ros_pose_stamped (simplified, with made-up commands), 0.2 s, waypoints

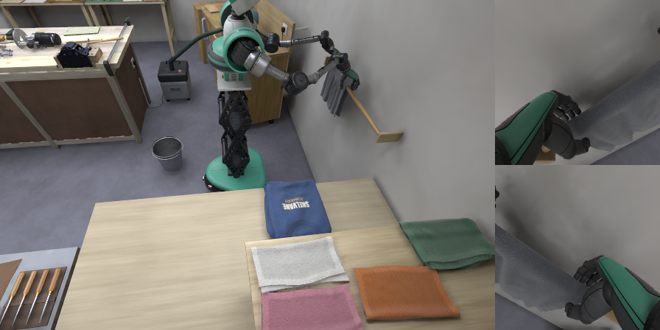R 654 -99 319, 3 0 -100, 100 2 3, 46, tips 15 17 124, 21 77 125, 4 77 125, -12 78 122, -27 80 109. L 650 131 319, 4 0 -100, -100 -3 -4, 46, tips 15 -17 124, 21 -78 125, 4 -78 125, -12 -78 122, -28 -80 109. Base. Camera -105 -1331 1126, 9 64 -77, 99 -11 2
right_pose: {position: {x: 0.6537, y: -0.0990, z: 0.3188}, orientation: {x: 0.701, y: 0.713, z: 0.011, w: 0.014}}
right_gripper: {position: 0.0456}
right_thumb: {thumb_x: 0.0150, thumb_y: 0.0168, thumb_z: 0.1243}
right_index: {index_x: 0.0211, index_y: 0.0773, index_z: 0.1254}
right_middle: {middle_x: 0.0039, middle_y: 0.0774, middle_z: 0.1253}
right_ring: {ring_x: -0.0125, ring_y: 0.0783, ring_z: 0.1215}
right_little: {little_x: -0.0269, little_y: 0.0797, little_z: 0.1095}
left_pose: {position: {x: 0.6503, y: 0.1312, z: 0.3190}, orientation: {x: -0.717, y: 0.697, z: -0.013, w: 0.012}}
left_gripper: {position: 0.0460}
left_thumb: {thumb_x: 0.0151, thumb_y: -0.0166, thumb_z: 0.1243}
left_index: {index_x: 0.0209, index_y: -0.0775, index_z: 0.1253}
left_middle: {middle_x: 0.0039, middle_y: -0.0777, middle_z: 0.1251}
left_ring: {ring_x: -0.0124, ring_y: -0.0783, ring_z: 0.1215}
left_little: {little_x: -0.0275, little_y: -0.0797, little_z: 0.1093}
base: {forward: 0.0000, left: 0.0000, turn_left: 0.000}

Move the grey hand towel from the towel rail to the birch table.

right_pose: {position: {x: 0.6537, y: -0.0989, z: 0.3188}, orientation: {x: 0.701, y: 0.713, z: 0.011, w: 0.014}}
right_gripper: {position: 0.0459}
right_thumb: {thumb_x: 0.0150, thumb_y: 0.0167, thumb_z: 0.1244}
right_index: {index_x: 0.0211, index_y: 0.0774, index_z: 0.1254}
right_middle: {middle_x: 0.0039, middle_y: 0.0773, middle_z: 0.1254}
right_ring: {ring_x: -0.0125, ring_y: 0.0781, ring_z: 0.1215}
right_little: {little_x: -0.0270, little_y: 0.0802, little_z: 0.1095}
left_pose: {position: {x: 0.6499, y: 0.1319, z: 0.3186}, orientation: {x: -0.717, y: 0.697, z: -0.013, w: 0.012}}
left_thumb: {thumb_x: 0.0153, thumb_y: -0.0167, thumb_z: 0.1245}
left_index: {index_x: 0.0209, index_y: -0.0776, index_z: 0.1253}
left_middle: {middle_x: 0.0039, middle_y: -0.0779, middle_z: 0.1251}
left_ring: {ring_x: -0.0125, ring_y: -0.0781, ring_z: 0.1215}
left_little: {little_x: -0.0271, little_y: -0.0797, little_z: 0.1093}
base: {forward: 0.0000, left: 0.0002, turn_left: 0.000}
